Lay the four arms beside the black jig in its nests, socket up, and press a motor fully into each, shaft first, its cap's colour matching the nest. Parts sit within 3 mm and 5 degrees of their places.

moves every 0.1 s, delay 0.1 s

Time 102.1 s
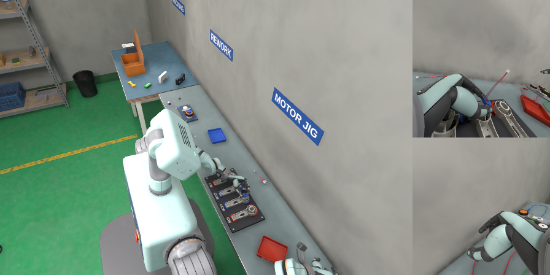C544 R604729331547562563581500441023t513515604i513564605m506536562e527721255 L547757418533535413406505466007t513475605i513449605m506462553e448722480

L499501501503505500500
L500502501502504501500
L499502501501499501500
L498502501
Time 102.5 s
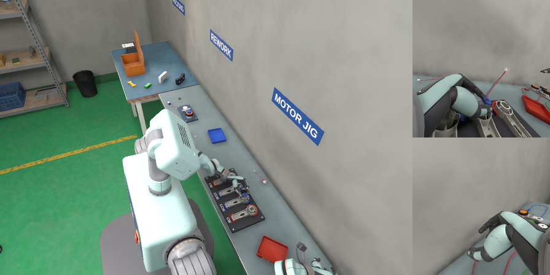C544 R604729331547562563581500441023t513515604i513564605m506536562e527721256 L547757419534537414406509467007t514475605i513448605m506462553e447722480

L498502501500498500500
hold
hold
hold
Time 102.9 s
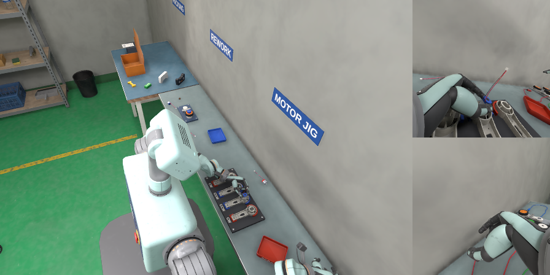C544 R604729331547562563581500441023t513515604i513564605m506536562e527721255 L546757419536538415407509465007t514474605i514448605m506462553e445725478

hold
hold
L499499501501500501500t496485495
L499497501501500502500
L499497501499499505500
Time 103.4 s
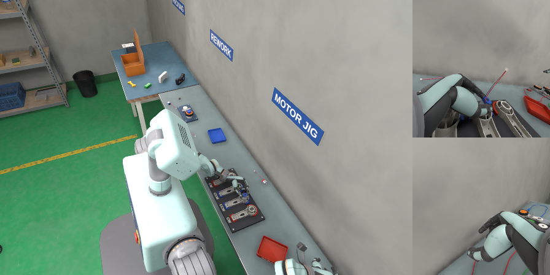C544 R604729331547562563581500441023t513515604i513564605m506536562e527721256 L546757419536539415407508465007t514474605i513448605m506462553e445725478

L500497501498499509500
L500498501499499513500
L500498501499498515500
L501498501498498513500
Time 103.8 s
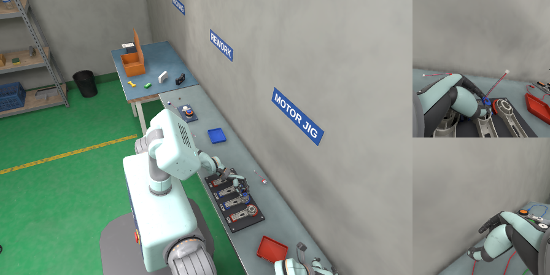C544 R604729331547562563581500441023t513515604i513564605m506536562e527721255 L547756419531542415407492463007t511474604i513448605m506462553e446723479

L501498501498499510500
L500500501499499507500t502485496
L500501500500500504500
L500501500
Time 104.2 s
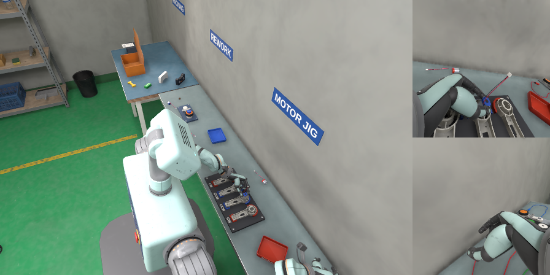C544 R604729331547562563581500441023t513515604i513564605m506536562e527721255 L547756419527544414410479461007t510475605i514448605m506462553e449721480

L502500500499502500500
L503500500498503500500
L502501500497502498500t503484495i501510497
L500502500494502491500
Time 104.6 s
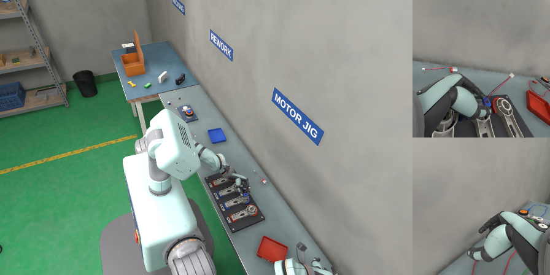C544 R604729331547562563581500441023t513515604i513564605m506536562e527721255 L548757419524542413409478465008t510476605i514450605m506462553e452719482

L498502501492502484500
L497501502496503483500
L497501500502502484500
L496500498505497487500
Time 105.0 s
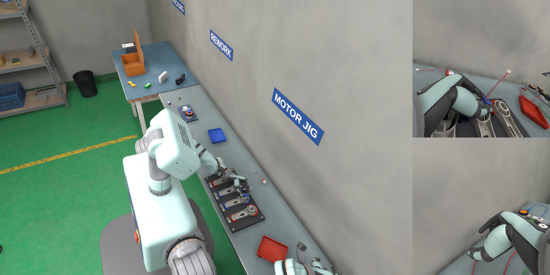C544 R604729331547562563581500441023t513515604i513564605m506536562e527721255 L547757419528531409405495469007t514475605i513449605m506462553e455714485

L495500499504492490500
L496501501502497495500i502512496
L498502502500505500500
L500503502500504501500
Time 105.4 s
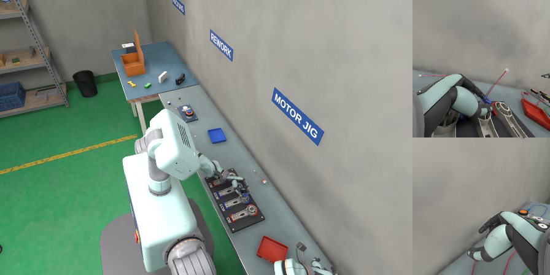C544 R604729331547562563581500441023t513515604i513564605m506536562e527721255 L546757419535531412406507466007t514474605i513447606m506462553e448723480

L500503502500499500500
L498501501t495485495i502513495
hold
L498501501500499500500
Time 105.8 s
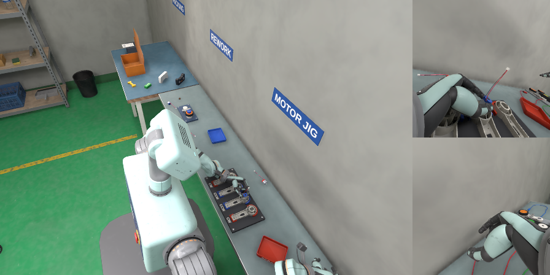C544 R604729331547562563581500441023t513515604i513564605m506536562e527721255 L547758419534531411406506466007t516474605i513448605m506462553e451719482

hold
hold
hold
hold
L499501502502500500500
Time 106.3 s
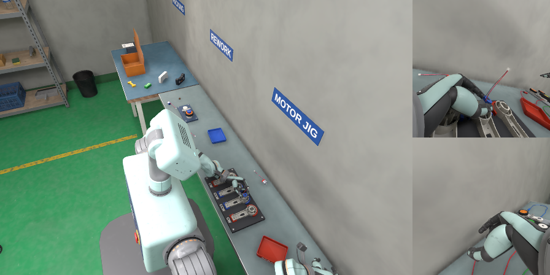C544 R604729331547562563581500441023t513515604i513564605m506536562e527721255 L546758419534531411406506466007t515474605i513448605m506462553e450720481

L499501502504500501500t494485495
L499500501506500502500
L499500501508500503500
L499499500510501504500
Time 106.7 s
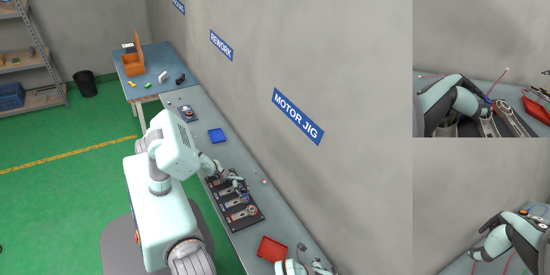C544 R604729331547562563581500441023t513515604i513564605m506536562e527721255 L546758419534536413406506466007t515474605i513448605m506462553e448722480

L499499500513501504500
L499499501514500505500
L499499501514500505500
L500499501514500505500e502510491
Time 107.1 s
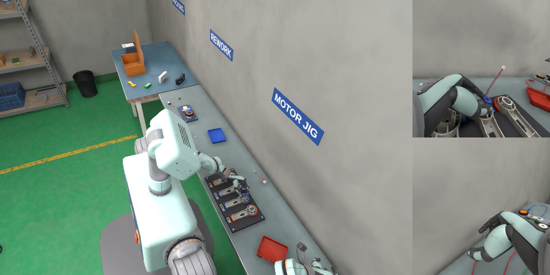C544 R604729331547562563581500441023t513515604i513564605m506536562e527721256 L546757419530553420405505468007t514474605i513448605m506462553e444728475

L500499501514500505500
L499500501512500504500
L500500501510500503500
L499500502508500502500
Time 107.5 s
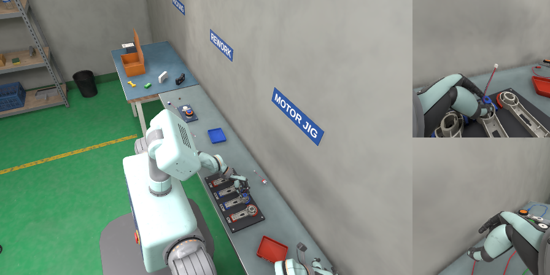C544 R604729331547562563581500441023t513515604i513564605m506536562e527721256 L546757418525569432405504470007t514474605i513448605m506462553e446731473

L499500502505500501500
hold
hold
hold
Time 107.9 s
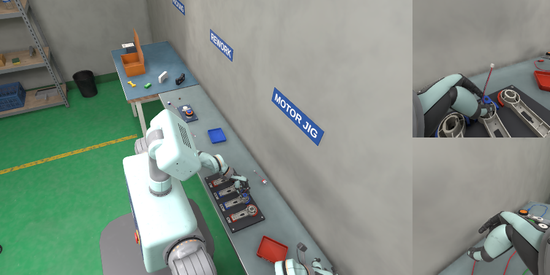C544 R604729331547562563581500441023t513515604i513564605m506536562e527721255 L546757418523574437405504470007t514474605i513448605m506462553e448731472

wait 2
L499498502500500500500
L499495503499500501500
L500496503495500501500
L500498503491501501500
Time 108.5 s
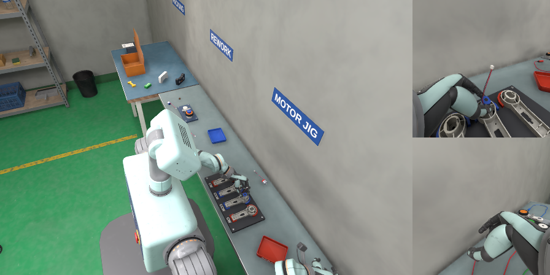C544 R604729331547562563581500441023t513515604i513564605m506536562e527721255 L547756419522573436405503470007t511474605i513448605m506462553e448731473

L499499503487501502500
L499499502484501503500
L500499502482501504500
L500499503482501504500
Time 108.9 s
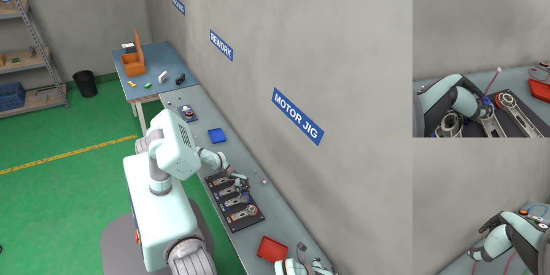C544 R604729331547562563581500441023t513515604i513564605m506536562e527721255 L546756419518559421404492472007t510474604i513448605m506462553e448727476

L499499503484501503500
L499499502486500502500t501487496i502513496
L500499501489500502500t503486496
L500499501493500501500t504490497i502510497
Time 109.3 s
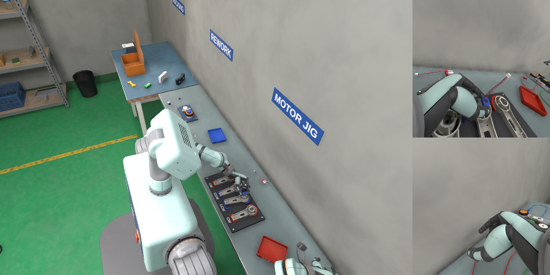C544 R604729331547562563581500441023t513515604i513564605m506536562e527721255 L547756420516540410405482476006t507473604i513448605m506462553e450723480

L500499500497500501500t505494499i501506499
Lm500500501
L499499500499500500500
Lm500501502
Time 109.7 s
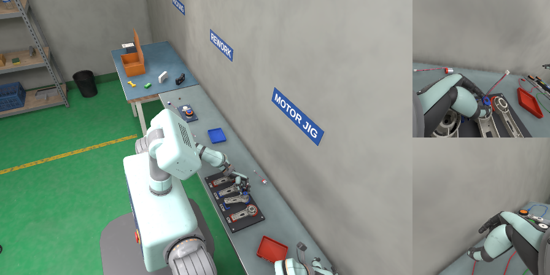C544 R604729331547562563581500441023t513515604i513564605m506536562e527721255 L547756420515536408405479477007t510474604i513447606m506462553e450723479

hold
hold
hold
L499499500497500500500
L498499501494500500500
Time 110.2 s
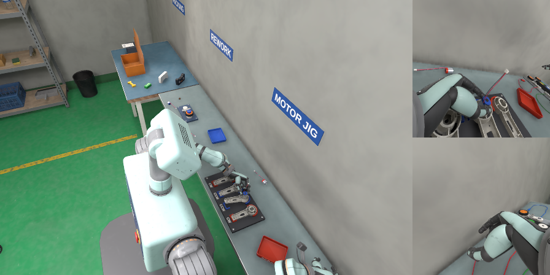C544 R604729331547562563581500441023t513515604i513564605m506536562e527721255 L547756420515535408405479477007t510474605i513447606m506463555e450723479

L498499501490499501500t503492498
L498499502487499501500
L498500502484499500500
L498500502482499500500
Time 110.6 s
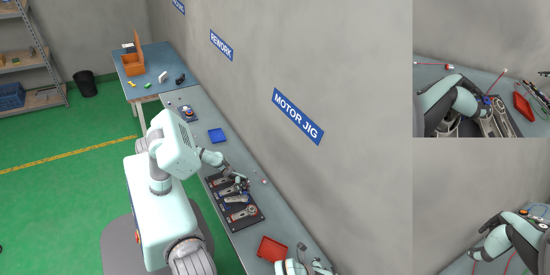C544 R604729331547562563581500441023t513515604i513564605m506536562e527721255 L546755420515522404405475479007t511474605i513447606m506463555e447728475

L498500503483499500500
L498500503484499500500
L498502502486499501500i501508498
L497505501486499500500t502491498i501509497m500499499
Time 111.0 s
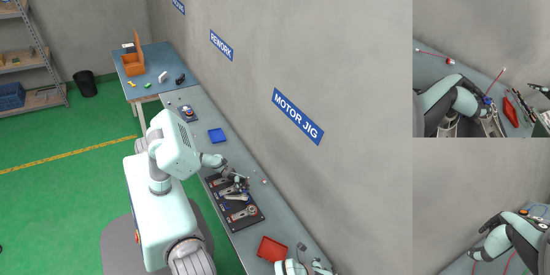C544 R604729331547562563581500441023t513515604i513564605m506536562e527721255 L546754421517499401406470484007t512474605i513447606m506463555e445735468

L497508500488499498500t501489497i501511496
L497509500489498497500t502488496i502512496
L497509501489498497500t502486496i502513496m500500499
L497509502488497497500t502485495i502514495
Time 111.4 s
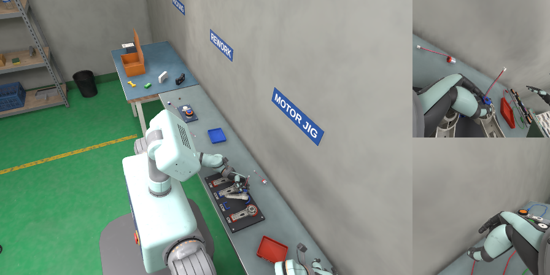C544 R604729330547562563581500441023t513515604i513564605m506536562e527721256 L547754422517496402407466485007t512474605i513447605m506462554e445735468

L497508503489497497500
L497508503491496497500
L497505502498495494500
L495503500507495491500
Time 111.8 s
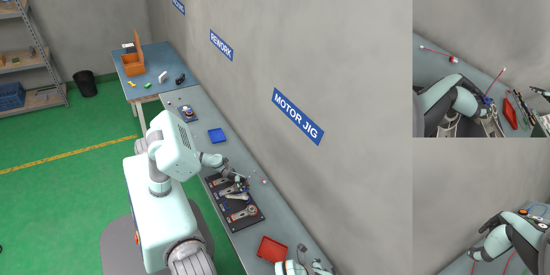C544 R604730330547562563581500441023t513515604i513564605m506536562e527721256 L547754422519499402408464482006t512474604i513447605m506462553e445734469

L495499498510494489500
L496496495512494488500
L498497495509500488500
L499499496504506489500
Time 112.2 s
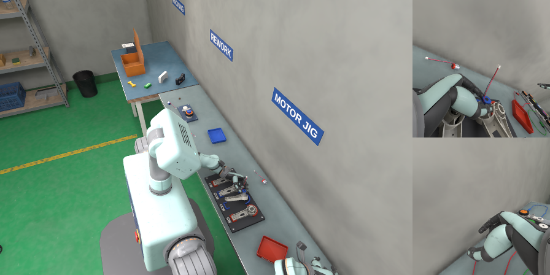C544 R604729331547562563581500441023t513515604i513564605m506536562e527721256 L546756422527515405406480471007t513474604i513448605m506462553e441733470

L499500498498501493500t500490497i501509497
L498500499495494499500t500493498i501506498
L498501499497496501500t500492498i501507498
L499501499499500500500t500491498i501509498
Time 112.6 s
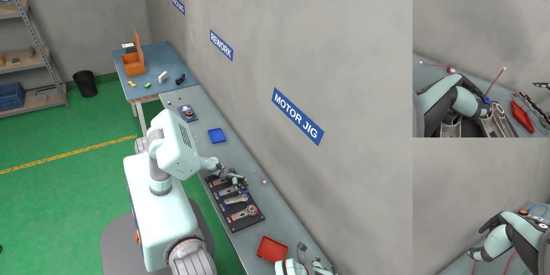C544 R604729331547562563581500441023t513515604i513564605m506536562e527721255 L545756421528513405405489471007t513474604i513447605m506462553e439739463

L499501500500502499500t500492498i501508498m500500501
Lt500491498i501509498
L499500500t500489497i502510497m499500500
Lt500488496i502511496
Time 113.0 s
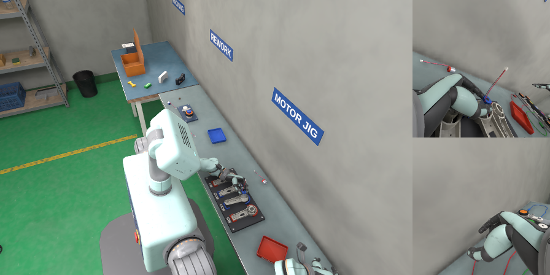C544 R604729331547562563581500441023t513515604i513564605m506536562e527721255 L545756421527511404405490472007t513474605i513447605m506463554e439739462

L499500500t500486496i502513496m500500499
Lt500485495i502514495
hold
hold
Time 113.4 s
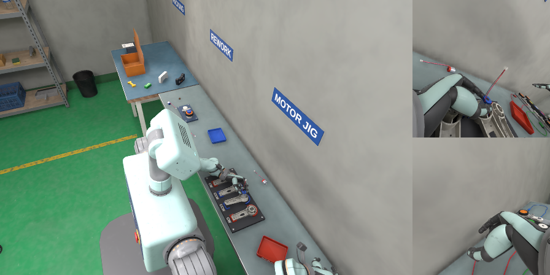C544 R604729331547562563581500441023t513515604i513564605m506536562e527721255 L545756421527511404405490472006t513474605i513447605m506463553e439739462

L499500500501500500500
L499499499502501501500
L500499499504501501500
L500498499506500501500
L500498499507501502500
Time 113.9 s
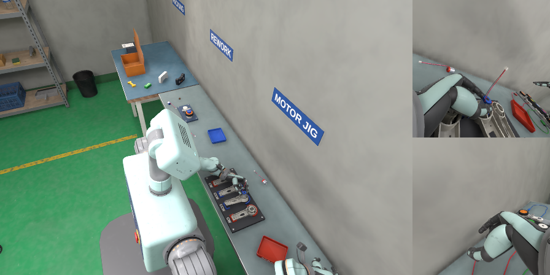C544 R604729331547562563581500441023t513515604i513564605m506536562e527721255 L546756421526516405405490472006t513474605i513447605m506463553e440738464

L500498498508501502500e509481522
L501497498509501502500t499490497i501510497
L501497498510501502500t499493498i500506498e513477523
L501498498510501502500m500500501
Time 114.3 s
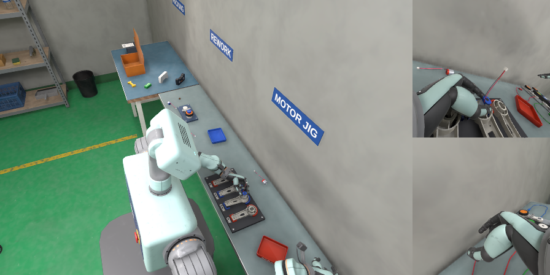C544 R604729331547562563581500441023t513515604i513564605m506536562e527721255 L546756420524529407404491472007t512474604i513447605m506463553e443731473

L500497497510502502500
L500497497509502502500t501493498
L500498498509501502500m500500501
L500498498508501502500e504500500
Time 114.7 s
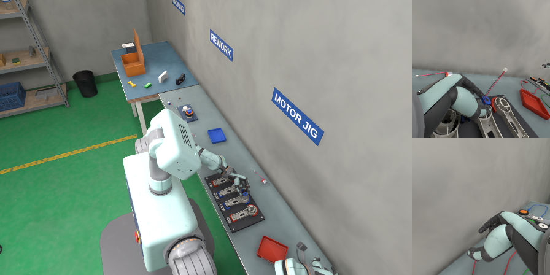C544 R604729331547562563581500441023t513515604i513564605m506536562e527721255 L547756419521542412404492473007t511474604i513447605m506463553e449722480

L500498498506501501500
L500499499504501501500
L500499499503500501500
hold
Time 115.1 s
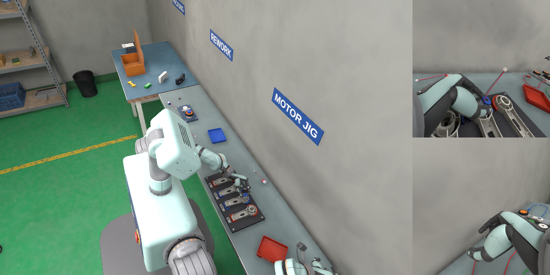C544 R604729331547562563581500441023t513515604i513564605m506536562e527721255 L547757419519550416404492473007t511474604i513447605m506463554e450723480

L499498500
hold
hold
hold
L499498499501499500500
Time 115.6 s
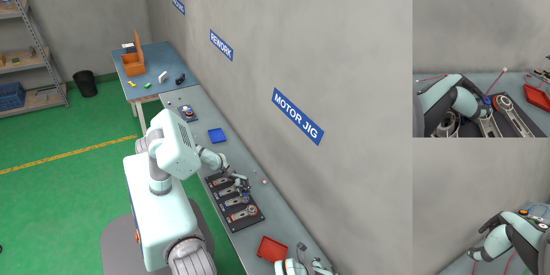C544 R604729331547562563581500441023t513515604i513564605m506536562e527721255 L547756419519551416404492473007t511474604i513447605m506463554e449723479

L498498499502498500500
L498498499502498499500
L499498498502498499500
L499499499
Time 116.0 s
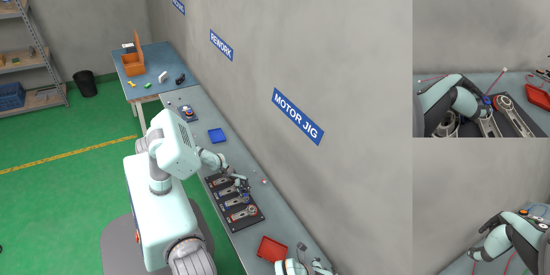C544 R604729331547562563581500441023t513515604i513564605m506536562e527721255 L547756418521553418405493471007t511474604i513447605m506463554e448725478

L498500500501500499500
L498500500501500498500
L498500499501500497500
L498500499502500496500t502493499
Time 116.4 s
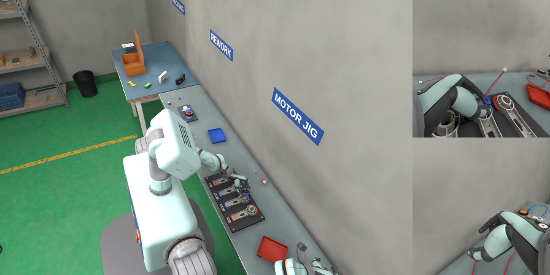C544 R604729331547562563581500441023t513515604i513564605m506536562e527721255 L547757418523554419405495469007t511474604i513447605m506463554e447727476

L498499499502500496500
hold
L498499500500500498500
L499499500500500499500
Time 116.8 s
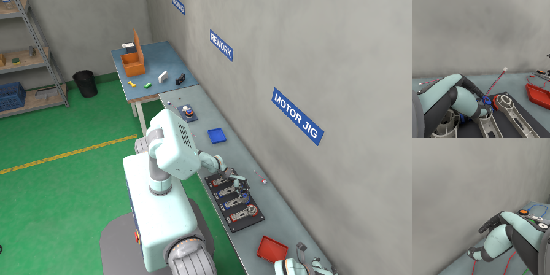C544 R604729331547562563581500441023t513515604i513564605m506536562e527721255 L546757418526554420405500470007t512474605i513447605m506463554e445728475

hold
hold
hold
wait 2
L499499501500500501500
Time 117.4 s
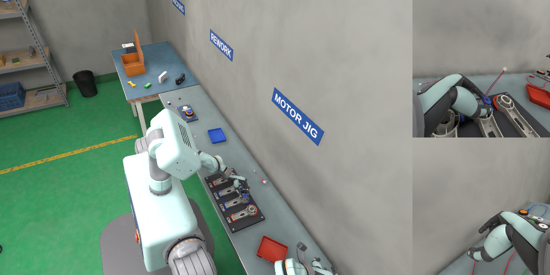C544 R604729331547562563581500441023t513515604i513564605m506536562e527721255 L546757418526554420405501470007t512474605i513447605m506463554e445728475

L498499501500498501500
L498499501499498501500
L499499500499501502500
L499499501499504502500
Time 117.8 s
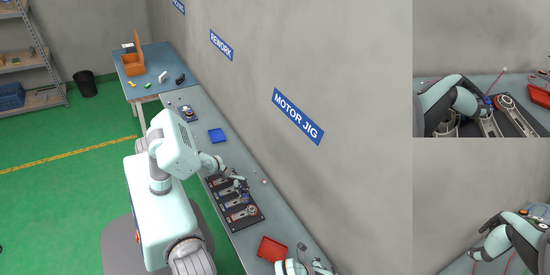C544 R604729331547562563581500441023t513515604i513564605m506536562e527721255 L546757418527554420405499468007t512474605i513446605m506463554e444729475

L499499502500500501500
L498499502500495501500
L498499501500500501500t501491497i501508498
L499500500500506500500t501490497i502509498
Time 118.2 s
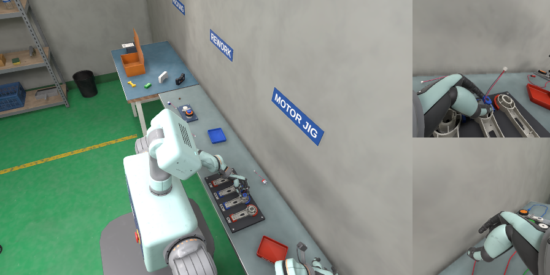C544 R604729331547562563581500441023t513515604i513564605m506536562e527721255 L546757419526554420406497467007t513474605i513447605m506463554e445728475

L499501500500502500500t501489496i502511497m500500499
L499500501500496500500t501488496i502513496
Lt500486496i501514496
L499500501500500500500t501485495
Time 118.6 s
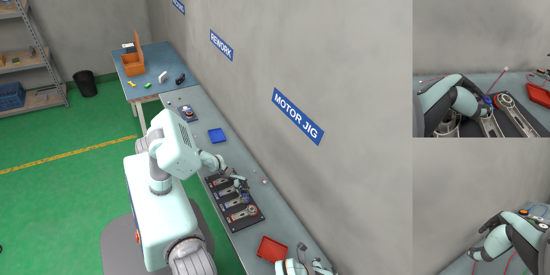C544 R604729331547562563581500441023t513515604i513564605m506536562e527721255 L546757418524554419405497469007t513474604i514447605m506463553e446727476

hold
hold
hold
hold
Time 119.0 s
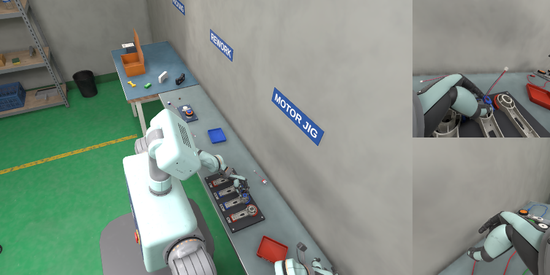C544 R604729331547562563581500441023t513515604i513564605m506536562e527721255 L546757418524554419405497469006t513474605i513447605m506463553e446727476

hold
R494500509500499500500t500505500i500496500
R489502518499497500500
R483504530499495500500i500496500
R476506539499493501500t500504500i500496500e507516521
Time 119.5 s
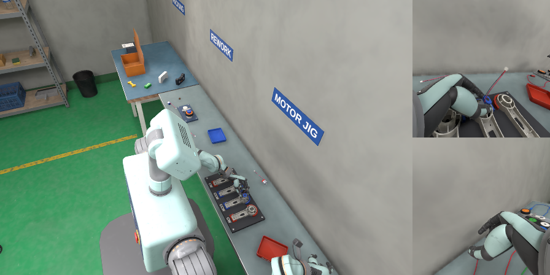C544 R601730336545562564582499443017t513518604i513561605m506536562e527723258 L546757418524554419405497469006t513474605i513447605m506463553e446727476

R471508545498491501500i500496500e508517525
R468509549498491501500t500503500i500496500e506521530
R465509549498491501500t500503500i500496500e504522534
R463508548498491501500t500503500i500496500e501521535
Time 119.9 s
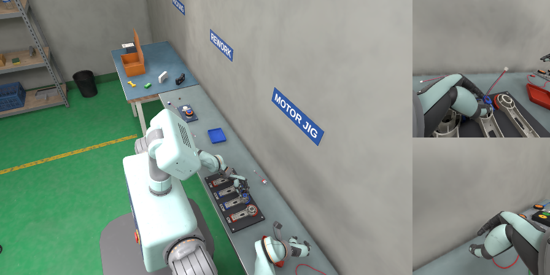C544 R588735356536565567589499454012t513522604i513556605m506536562e530732269 L546757418524554419405497469006t513474605i513447605m506463553e446727476

R461508547498490501500t500503500i500496500e498520535 Lt500486495i502514495
R460508545498491501500t500503500i500496500e495518534
R458509543499491501500t500504500i500495500e493516534
R458509543499491501500i500495500e492515534
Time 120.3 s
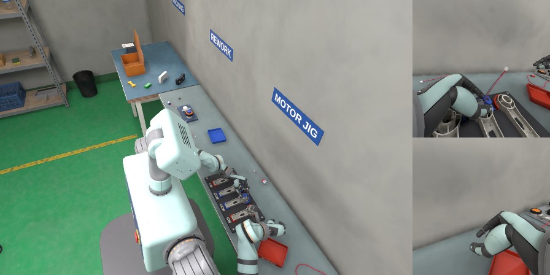C544 R570739377526567569594499466007t513525604i513552605m506536562e529741285 L546757419524554419405497469006t513474604i513448605m506463553e446727476

R457509542498491501500t500504500i501495500e492513535
R457509542498490501500t500504500i501495500e491510534
R458509542498490501500t500504500i501495500e491508534
R459510540498491501500t500504500i501495499e491505533
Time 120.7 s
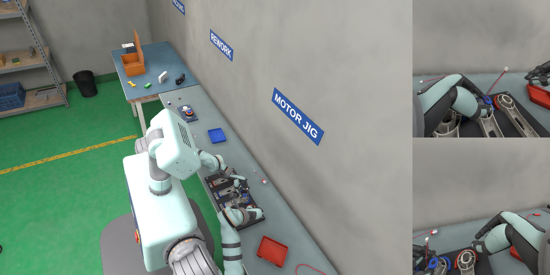C544 R551744396516569570598499479000t513529604i514546606m506536562e525747301 L546757419524554419405497469006t513474604i513448605m506463553e446727476

R465514535499492501500t499504500e494503525
R472518527499494501500t500504500i500498500e497501516
R485518514500496501500t500504500
R496514503t500502500i499500500
